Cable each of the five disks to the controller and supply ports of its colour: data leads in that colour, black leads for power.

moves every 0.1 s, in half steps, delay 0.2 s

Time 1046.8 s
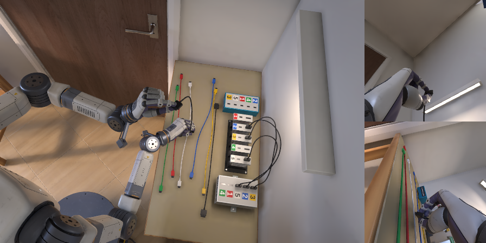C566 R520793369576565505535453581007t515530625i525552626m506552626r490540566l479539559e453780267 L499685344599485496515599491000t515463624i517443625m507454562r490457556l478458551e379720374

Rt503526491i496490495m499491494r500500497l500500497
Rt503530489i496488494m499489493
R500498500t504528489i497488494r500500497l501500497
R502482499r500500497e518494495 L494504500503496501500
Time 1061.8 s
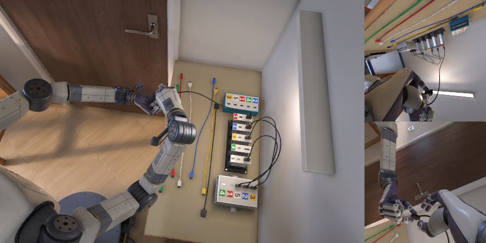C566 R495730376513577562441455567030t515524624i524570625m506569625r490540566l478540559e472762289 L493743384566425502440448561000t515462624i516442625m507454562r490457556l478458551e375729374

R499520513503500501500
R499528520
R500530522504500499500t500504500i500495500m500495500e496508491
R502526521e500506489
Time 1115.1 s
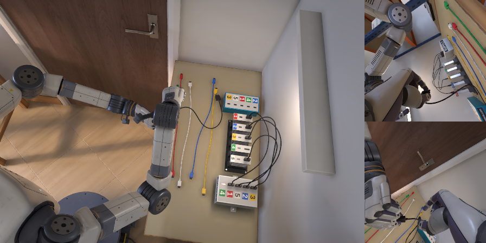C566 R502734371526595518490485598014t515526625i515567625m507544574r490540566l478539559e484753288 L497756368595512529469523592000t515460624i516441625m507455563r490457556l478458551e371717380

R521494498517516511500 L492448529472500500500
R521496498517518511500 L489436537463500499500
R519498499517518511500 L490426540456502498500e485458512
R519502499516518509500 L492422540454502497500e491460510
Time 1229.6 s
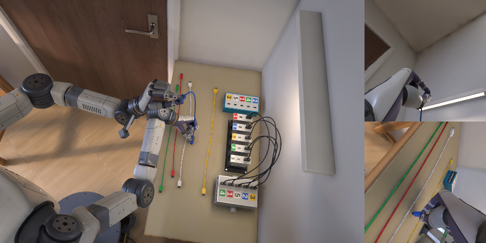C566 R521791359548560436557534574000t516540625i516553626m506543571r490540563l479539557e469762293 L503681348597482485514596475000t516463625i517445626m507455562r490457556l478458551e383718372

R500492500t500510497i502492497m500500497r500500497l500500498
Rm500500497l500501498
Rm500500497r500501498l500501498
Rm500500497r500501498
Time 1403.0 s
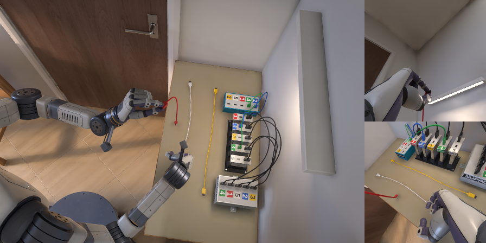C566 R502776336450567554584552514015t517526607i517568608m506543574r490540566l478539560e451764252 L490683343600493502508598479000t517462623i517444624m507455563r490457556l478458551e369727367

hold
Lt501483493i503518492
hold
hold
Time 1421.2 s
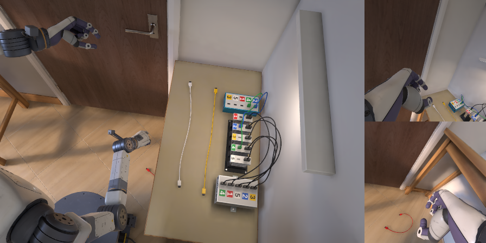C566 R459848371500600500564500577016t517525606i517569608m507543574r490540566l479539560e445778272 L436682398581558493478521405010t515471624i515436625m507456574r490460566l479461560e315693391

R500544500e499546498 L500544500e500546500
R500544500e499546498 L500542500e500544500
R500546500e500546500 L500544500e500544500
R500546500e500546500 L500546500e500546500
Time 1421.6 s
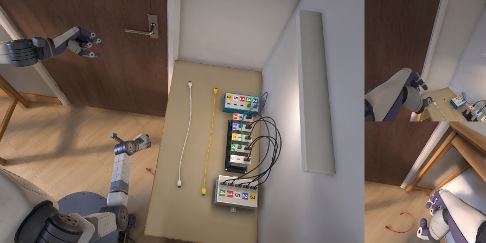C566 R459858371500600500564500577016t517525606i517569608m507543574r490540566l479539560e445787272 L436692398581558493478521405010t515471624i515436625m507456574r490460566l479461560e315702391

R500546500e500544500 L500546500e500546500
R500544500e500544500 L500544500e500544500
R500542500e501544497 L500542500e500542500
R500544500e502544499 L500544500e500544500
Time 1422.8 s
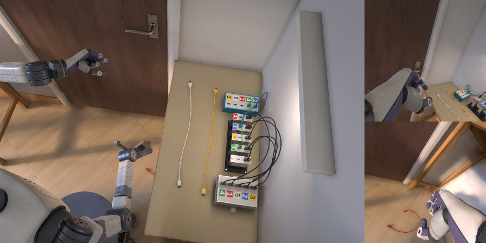C566 R459886371500600500564500577016t517525606i517569608m507543574r490540566l479539560e445815272 L436720398581558493478521405010t515471624i515436625m507456574r490460566l479461560e315730391

R500548500e500546500 L500548500e500546500
R500544500e501546497 L500544500e500546500
R500546500e501546497 L500546500e500546500
R500546500e500546500 L500546500e500546500
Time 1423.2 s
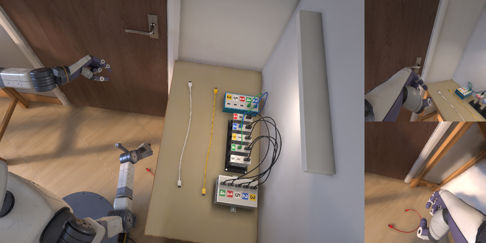C566 R459895371500600500564500577016t517525606i517569608m507543574r490540566l479539560e445824272 L436729398581558493478521405010t515471624i515436625m507456574r490460566l479461560e315739391

R500548500e500546500 L500548500e500546500
R500546500e500546500 L500548500e500548500
R500546500e499546498 L500546500e500546500
R500546500e499546498 L500544500e500546500
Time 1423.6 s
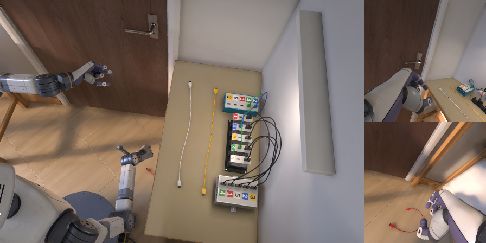C566 R459904371500600500564500577016t517525606i517569608m507543574r490540566l479539560e445833272 L436738398581558493478521405010t515471624i515436625m507456574r490460566l479461560e315748391

R500548500e500546500 L500546500e500546500
R500544500e501546497 L500544500e500544500
R500546500e500546500 L500546500e500546500
R500544500e499546498 L500544500e500546500
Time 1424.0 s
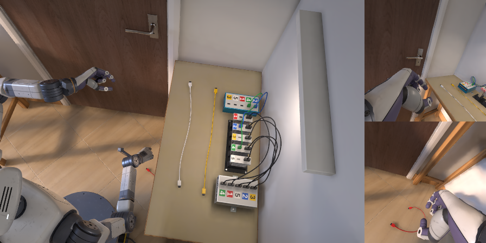C566 R459914371500600500564500577016t517525606i517569608m507543574r490540566l479539560e445843272 L436748398581558493478521405010t515471624i515436625m507456574r490460566l479461560e315758391

R500548500e500546500 L500548500e500548500
R500546500e500546500 L500548500e500546500
R500546500e500546500 L500548500e500546500
R500542500e501546497 L500542500e500544500
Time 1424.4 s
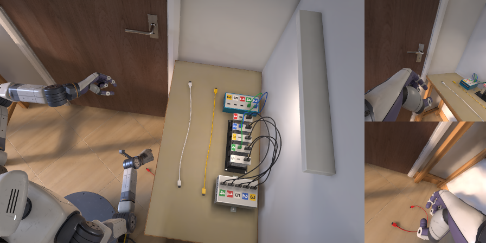C566 R459923371500600500564500577016t517525606i517569608m507543574r490540566l479539560e445852272 L436757398581558493478521405010t515471624i515436625m507456574r490460566l479461560e315767391

R500536500e503546497 L500536500e500540500
R500530500e502542495 L500528500e502534499
R500522500e501530497 L500522500e500526500
R500516500e499518498 L500516500e500518500
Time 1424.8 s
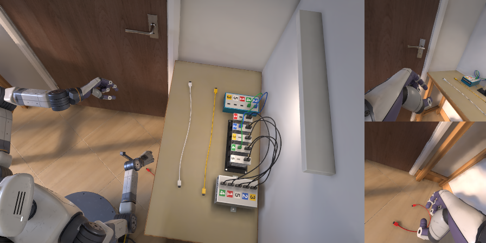C566 R459931371500600500564500577016t517525606i517569608m507543574r490540566l479539560e445861271 L436765398581558494478521405010t515471624i515436625m507456574r490460566l479461560e315775391

R500510500
hold
hold
hold
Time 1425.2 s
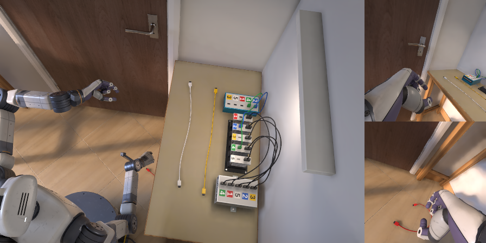C566 R459934371500600500564500577016t517525606i517569608m507543574r490540566l479539560e445864271 L436768398581558493478521405010t515471624i515436625m507456574r490460566l479461560e315777391

L500504500
R500506500 L500508500
R500516500e502516499 L500516500e500516500
R500526500e501528497 L500526500e500528500
R500536500e501540497 L500538500e500538500
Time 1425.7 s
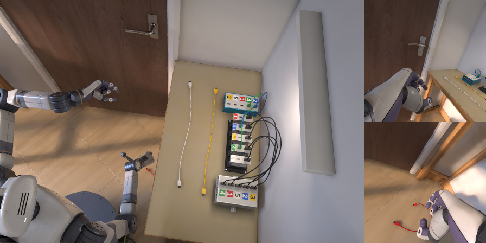C566 R459935371500600500564500577016t517525606i517569608m507543574r490540566l479539560e445864271 L436769398581558494478521405010t515471624i515436625m507456574r490460566l479461560e315778391

R500544500e500542500 L500544500e500544500
R500554500e498544501 L500554500e498550501
R500556500e497544503 L500556500e498552501
R500550500e498544501 L500550500e498548501
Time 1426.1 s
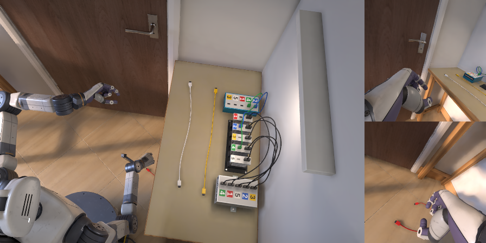C566 R459942371500600500564500577016t517525606i517569608m507543574r490540566l479539560e445873271 L436777398581558494478521405010t515471624i515436625m507456574r490460566l479461560e315787391

R500544500e500544500 L500544500e500544500
R500544500e500544500 L500542500e500542500
R500546500e500544500 L500546500e500546500
R500544500e500544500 L500544500e500544500
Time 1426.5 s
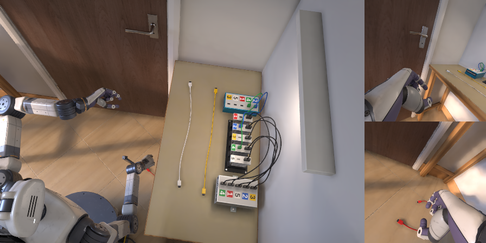C566 R459952371500600500564500577016t517525606i517569608m507543574r490540566l479539560e445882272 L436787398581558493478521405010t515471624i515436625m507456574r490460566l479461560e315797391

R500544500e500544500 L500544500e500544500
R500542500e501544497 L500542500e500542500
R500544500e499544498 L500546500e500544500
R500542500e499544498 L500544500e500544500
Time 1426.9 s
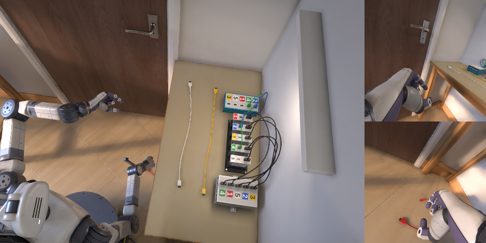C566 R459962371500600500564500577016t517525606i517569608m507543574r490540566l479539560e445891272 L436796398581558493478521405010t515471624i515436625m507456574r490460566l479461560e315806391

R500546500e500544500 L500544500e500546500
R500546500e500544500 L500544500e500546500
R500544500e502544499 L500544500e500544500
R500542500e501544497 L500542500e500542500
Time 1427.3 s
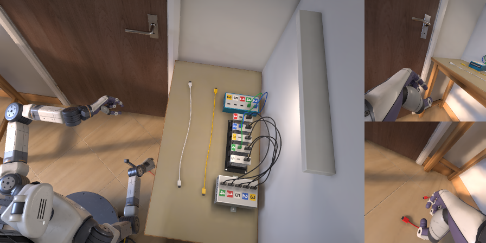C566 R459971371500600500564500577016t517525606i517569608m507543574r490540566l479539560e445899272 L436805398581558493478521405010t515471624i515436625m507456574r490460566l479461560e315815391

R500544500e499546498 L500544500e500544500
R500546500e499546498 L500546500e500546500
R500544500e500546500 L500546500e500546500
R500546500e500544500 L500546500e500546500
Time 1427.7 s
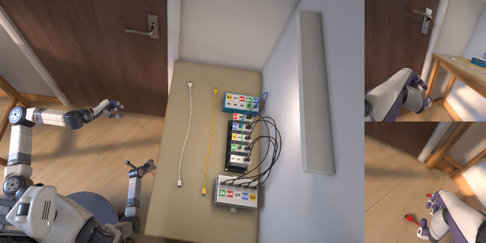C566 R459980371500600500564500577016t517525606i517569608m507543574r490540566l479539560e445909272 L436814398581558494478521405010t515471624i515436625m507456574r490460566l479461560e315824391

R500544500e500544500 L500544500e500544500
R500542500e501544497 L500542500e500542500
R500534500e503546497 L500534500e500538500
R500526500e502536495 L500524500e502530499
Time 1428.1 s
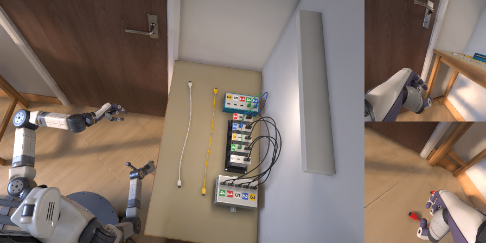C566 R459989371500600500564500577016t517525606i517569608m507543574r490540566l479539560e445918272 L436823398581558493478521405010t515471624i515436625m507456574r490460566l479461560e315833391

R500514500e501520497 L500514500
L500504500
hold
hold
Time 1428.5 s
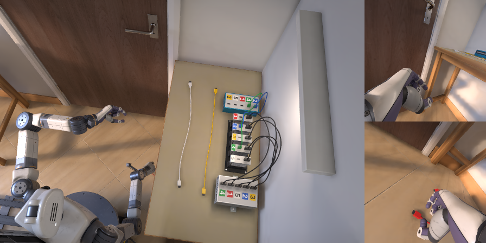C566 R459993371500600500564500577016t517525606i517569608m507543574r490540566l479539560e445923271 L436827398581558494478521405010t515471624i515436625m507456574r490460566l479461560e315837391

hold
R501512502500502500500
R499522503499504498500
R498530501499506498500
R498532501499506498500
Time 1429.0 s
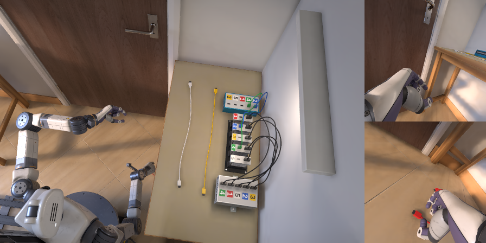C566 R459995371500600499565500576016t517525606i517569608m507543574r490540566l479539560e444922272 L436827398581558493478521405010t515471624i515436625m507456574r490460566l479461560e315837391

R500530500
R500522500
R502516499
R500512500
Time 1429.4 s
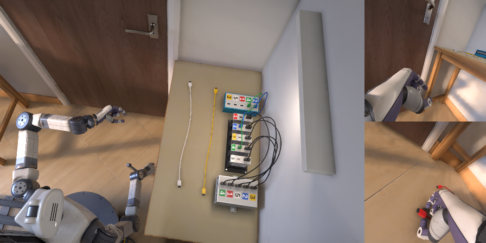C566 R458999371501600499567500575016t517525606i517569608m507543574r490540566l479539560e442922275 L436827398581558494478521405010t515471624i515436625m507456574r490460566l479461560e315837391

R500508500
R499508498
R499508498500500500500t501500500
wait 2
Ri500502501
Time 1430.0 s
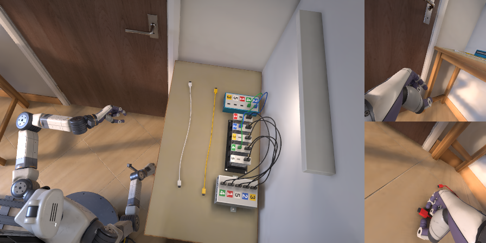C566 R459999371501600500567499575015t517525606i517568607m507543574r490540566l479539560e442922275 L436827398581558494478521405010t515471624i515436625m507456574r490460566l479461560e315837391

hold
Ri499502502
Rt501500501
hold
Ri499503502
Rt501505500i500496501
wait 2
Rt500503500i500495500
hold
R496508495t500498500i501495500
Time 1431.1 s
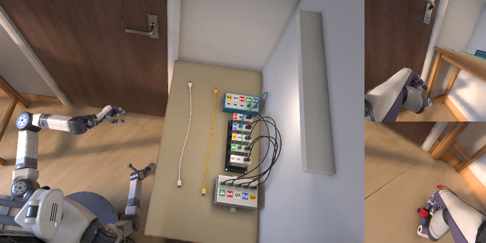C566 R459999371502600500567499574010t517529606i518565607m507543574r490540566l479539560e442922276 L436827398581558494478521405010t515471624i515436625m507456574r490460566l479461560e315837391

Rt500496500i500496500
Ri500496500
Ri500496501
Ri500496501
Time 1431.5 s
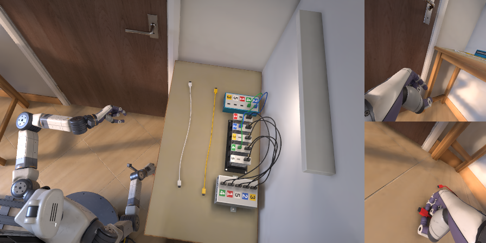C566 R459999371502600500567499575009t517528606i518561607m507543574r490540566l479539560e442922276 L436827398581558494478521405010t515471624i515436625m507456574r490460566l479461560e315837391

Ri500496501
Ri501495500
Ri501495500
Ri501495500
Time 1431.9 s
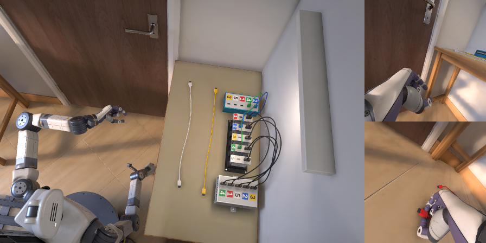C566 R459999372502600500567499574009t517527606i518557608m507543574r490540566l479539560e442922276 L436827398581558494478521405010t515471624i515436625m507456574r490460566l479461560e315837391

Ri500495500
Rt500503500i500498499
Rt501510497i501493495m500500498r500500497l500500498
Rt502516494i503488492m500500497
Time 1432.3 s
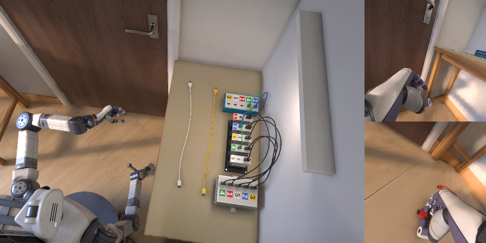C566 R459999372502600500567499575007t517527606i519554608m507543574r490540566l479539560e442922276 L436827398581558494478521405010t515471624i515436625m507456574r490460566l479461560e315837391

R498506494t501516492i503485490m500500497r500500497l501500497
R500502496t501514492m500500497r500500497l501501497
R500496496m500500497
R499490498m500500497r500500497l500500498
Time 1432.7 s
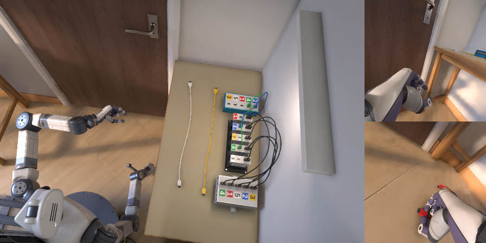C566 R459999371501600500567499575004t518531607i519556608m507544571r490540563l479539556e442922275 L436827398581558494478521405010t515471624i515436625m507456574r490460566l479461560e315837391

R500484500i503482488m500500497r500500497l500500498
R500482500
R500484500m500500497r500501497l500501498
hold
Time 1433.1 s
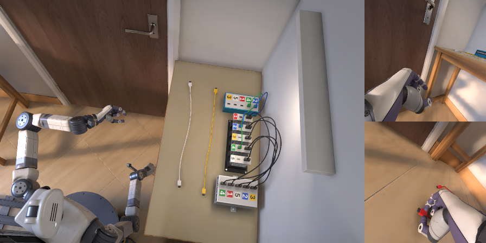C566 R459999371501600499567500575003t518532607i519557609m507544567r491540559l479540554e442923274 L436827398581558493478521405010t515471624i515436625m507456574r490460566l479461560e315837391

Rm500500497l500501498
Rm500501498r499501499
hold
hold
R500488500505504502500m500501499r500501499l500501499
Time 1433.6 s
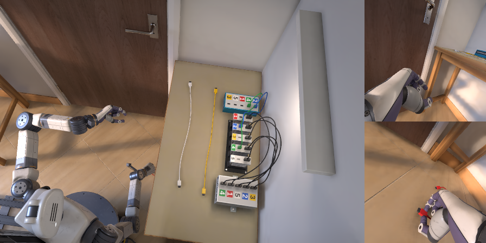C566 R459998371501600499567500575004t518532608i519557609m507544563r490542557l478541551e442923273 L436827398581558493478521405010t515471624i515436625m507456574r490460566l479461560e315837391

R501476502512506504500
R503466501517508506500
R503460501518510508500
R502452499521512509500e515504466
R501448502523514510500e527500466
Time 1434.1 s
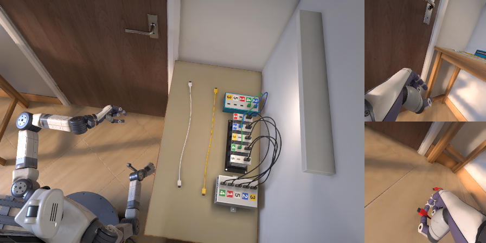C566 R459992371498600508570495571004t518532608i519557609m507545563r490542556l478542551e442924268 L436827398581558493478521405010t515471624i515436625m507456574r490460566l479461560e315837391

R501442502526514511500e537496464
R501436502528514513500e527498466
R501428502531514514500e513500463
R500422504531514514500
